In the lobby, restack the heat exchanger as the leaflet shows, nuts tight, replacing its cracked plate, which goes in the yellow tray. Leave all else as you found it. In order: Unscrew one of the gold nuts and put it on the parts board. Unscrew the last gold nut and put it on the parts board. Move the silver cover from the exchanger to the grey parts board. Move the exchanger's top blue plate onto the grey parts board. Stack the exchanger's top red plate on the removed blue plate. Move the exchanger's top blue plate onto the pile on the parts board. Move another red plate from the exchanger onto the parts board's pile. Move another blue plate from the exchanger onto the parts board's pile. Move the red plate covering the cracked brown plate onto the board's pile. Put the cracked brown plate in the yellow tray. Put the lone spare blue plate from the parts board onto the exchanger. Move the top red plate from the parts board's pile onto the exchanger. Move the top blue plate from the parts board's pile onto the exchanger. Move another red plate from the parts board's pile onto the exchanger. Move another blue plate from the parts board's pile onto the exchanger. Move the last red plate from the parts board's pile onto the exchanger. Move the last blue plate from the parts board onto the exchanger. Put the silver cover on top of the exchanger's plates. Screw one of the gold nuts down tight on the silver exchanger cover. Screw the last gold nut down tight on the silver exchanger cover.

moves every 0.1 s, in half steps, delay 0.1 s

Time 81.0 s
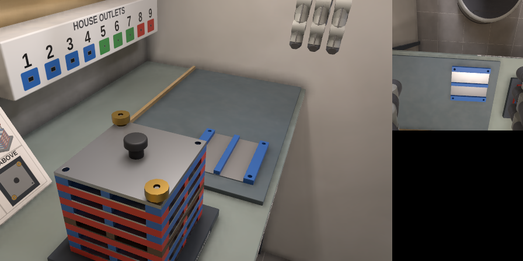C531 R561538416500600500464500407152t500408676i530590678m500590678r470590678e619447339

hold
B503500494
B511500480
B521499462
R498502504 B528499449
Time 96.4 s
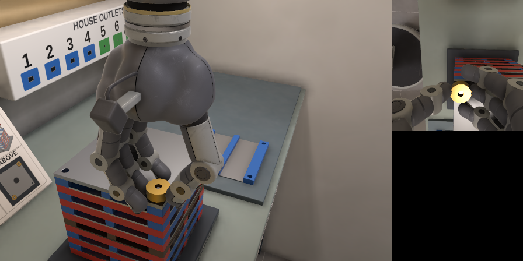C531 R494565331500600500402500518024t500480675i530513676m500527678r470513676e581453349

R495500506500396500500t500507497m500492498e495508530
R495500506500396500500r500502500
R495500506500396500500t500509497r500501500
R496500504500396500500t500511496i500499500m500491498r500499500
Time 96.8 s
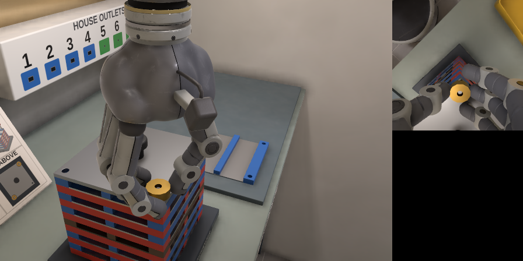C531 R494565332500600500418500443024t500479675i530515676m500526678r470515676e581455355

R496500502500396500500t500512495i500498499m500490497r500498499
R494500499500396500500
R494500499500396500500t500511496e493516534
R496500498500396500500r500499500
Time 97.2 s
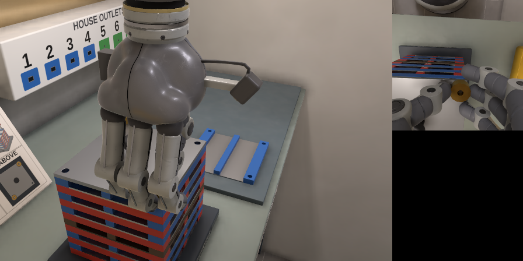C531 R494565332500600500473500404023t500480675i530513676m500526678r470513676e580457359

R496500498500396500500t500512496m500489497
R496498496500396500500
R496500496500396500500
R498500496500404500500t500507498m500494499
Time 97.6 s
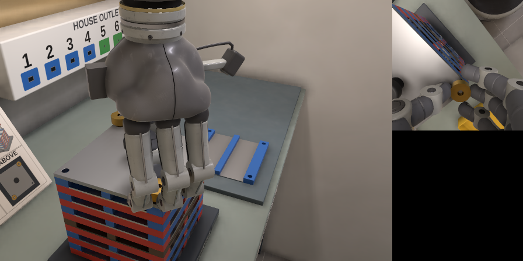C531 R493565332500600500558500419023t500480675i530513676m500526678r470513676e578461367

R498500496500426500500t500501500m500499500
R500500496500462500500t500498500i500502500m500501500r500502500
R502500498500510500500t500497500i500503500m500502500r500503500e500500502
R502500500500552500500t500496499i500505500m500504499r500505500e503494490
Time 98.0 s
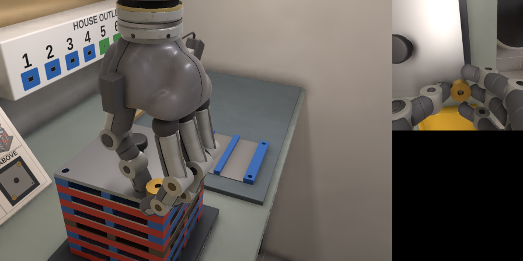C531 R492565332500600500587500451025t500479676i530513676m500527679r470513676e577462370

R502500500500582500500t500493500i500510501m500507500r500511501
R502500500502596500500t500490500i500512502m500505500r500513502
R502498502502602500500t500491500i500511502m500501500r500511502
R502498502500604500500t500495500m500498499r500507501
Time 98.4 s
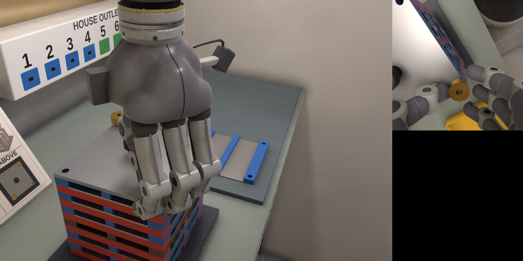C531 R493565332500600500548500412037t500472676i530522676m500533679r470522677e578460365

R502500500500602502500i500504501m500497500
R502500500500602500500e506488476
R504500498500602500500m500499500
R502500500500602500500i500501500r500501500
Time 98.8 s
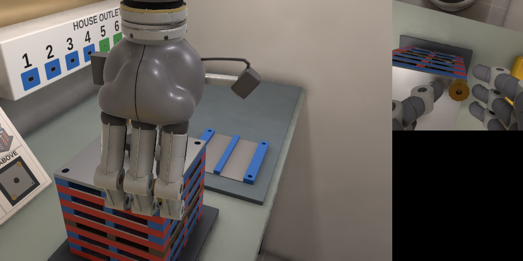C531 R493565332500600500461500408040t500467676i530529678m500530678r470529678e580456357

R502498498500602500500
R502498498500602500500
R502500498500602500500
R500500498500602500500e501496484
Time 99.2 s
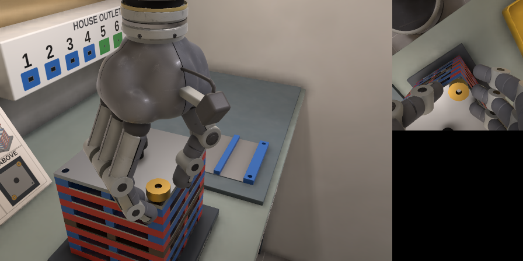C531 R494565332500600500407500463040t500467676i530530678m500530678r470530678e581454351

R500500498500602500500
R500500498500602500500
R500500498500602500500
R498498498502602500500
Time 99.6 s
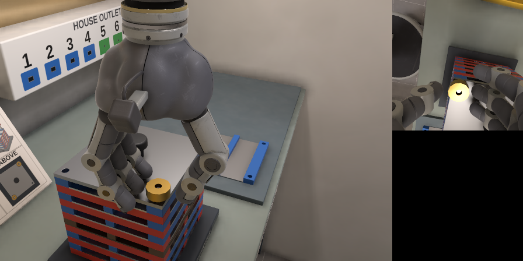C531 R494565331500600500409501540040t500467676i530530678m500530678r470530678e581453347

R498498500502602500500
R498500498500602502500
R498500500500600502500
R500500500500598500500
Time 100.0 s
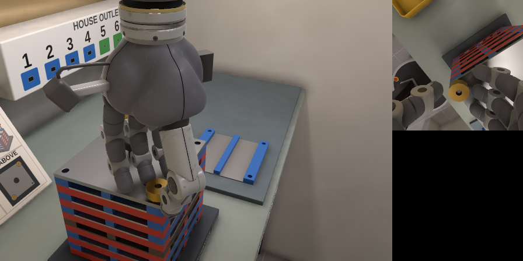C531 R493565331500600500455500589040t500467676i530530678m500530678r470530678e581453344

R498500500500598500500
R498500500500598500500
R498500500500596500500e499500492
R498500502500598500500
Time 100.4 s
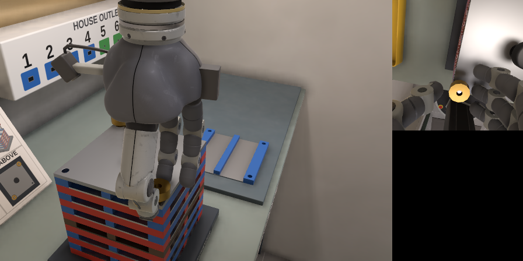C531 R493565331500600500530500596040t500467676i530530678m500530678r470530678e581452340

R498500502502600500500
R500498502502596500500t500505500i500495500m500495500r500496500
R500498500500578500500t500508500i500493500m500493500r500493500
R500500502500556500500t500504499i500498499m500498499r500499500
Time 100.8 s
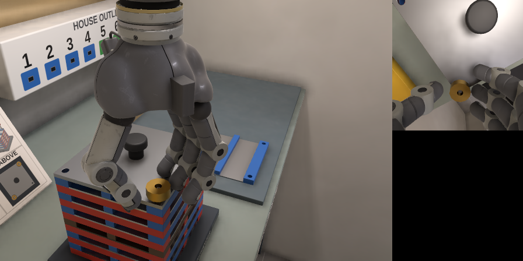C531 R493565331500600500587500549038t500468676i530529678m500529678r470530678e581452338

R500500502500530500500t500503500i500497500m500499500r500498500
Rt500504500i500495500m500501500r500496500
R500500500i500496500r500496500
Rt500504500i500495500r500496500
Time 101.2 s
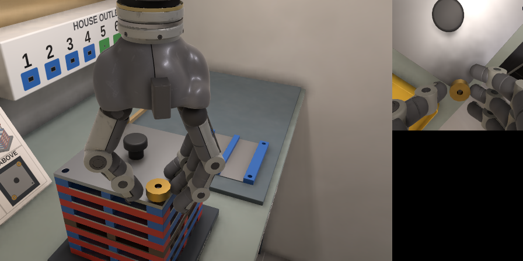C531 R493565331500600500597500524031t500473675i530524678m500527678r470525678e581452337

Rt500504500r500496500
Rt500504499m500497499r500498500
Rt500508497i500496499m500494499r500496499
R500500500500490500500t500512495i500494498m500491498r500495498
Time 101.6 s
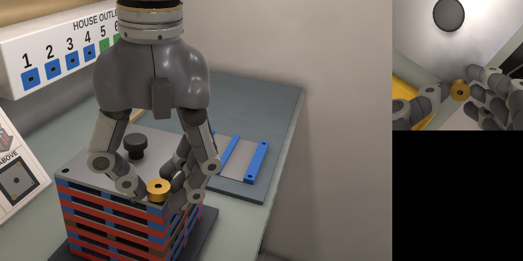C531 R492565331500600500597500525025t500478675i530519678m500527678r470520678e581452337

R502500498500468500500
R502500498500442500500t500511496i500495499m500490498r500496499
R504498498500418500500
R504498498500402500500r500498500
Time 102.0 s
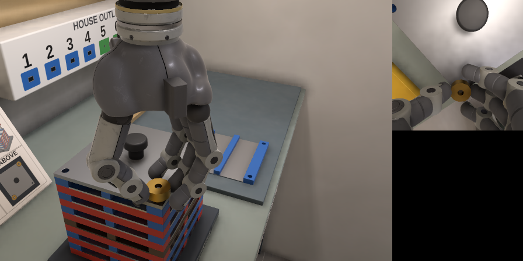C531 R492565331500600500579500562023t500480674i530513676m500526678r470515676e581452338

R504500500500398500500t500511496m500489497
R504500500500400500500e502500522
R504500500498402500500r500499499
R504500502498402500500t500511496i500499499
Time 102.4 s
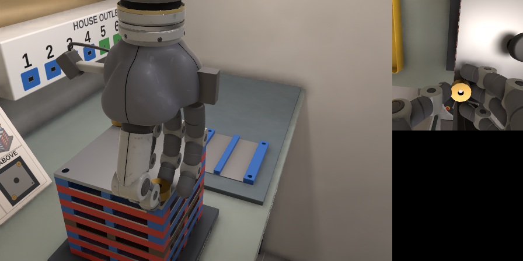C531 R493565330500600500513500599023t500480674i530512676m500526678r470514676e581452342

R502498502500402500500r500499500
R502500502500402500500
R502500504498400500500
R500500504498398500500
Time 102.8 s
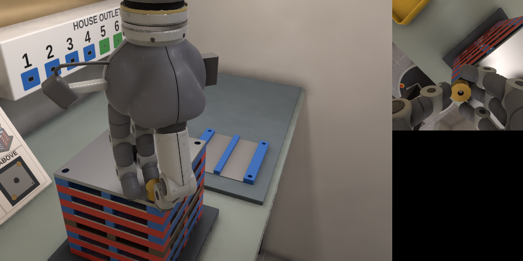C531 R494565330500600500441500580023t500480675i530511675m500526678r470513676e581453345

R500500504500398500500
R500500504500398500500
R498500504500398500500
R498500502500396500500e498508528
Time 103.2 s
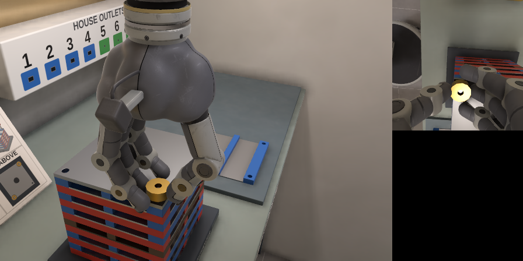C531 R494565331500600500401500514023t500480675i530511675m500526678r470513676e581453348

R496500502498396500500
R496500502498398500500
R496500500500398500500m500489497
R496500500500398500500
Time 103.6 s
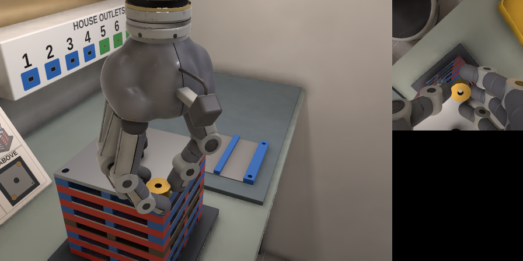C531 R494565332500600500420500440023t500480675i530511675m500526678r470513676e581455354

R496500500500396500500
R496500498500396500500
R496500498500398500500
R496500496500396498500e489516533
